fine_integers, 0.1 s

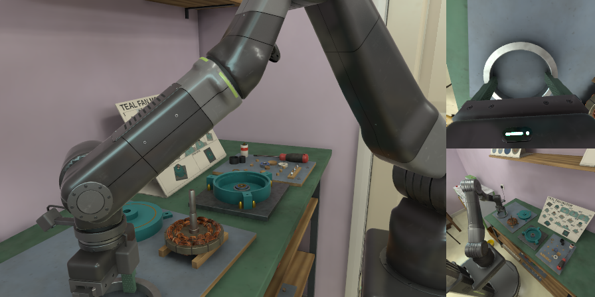R 519 328 27, 0 0 -100, 24 -97 0, 103. Base. Camera 187 648 403, 39 -88 -28, -92 -40 -3
51900,32754,2708,31166,3783,-16,10302,0,0,0

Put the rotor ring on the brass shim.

52150,32375,4394,31179,3777,21,10976,-10,4,0
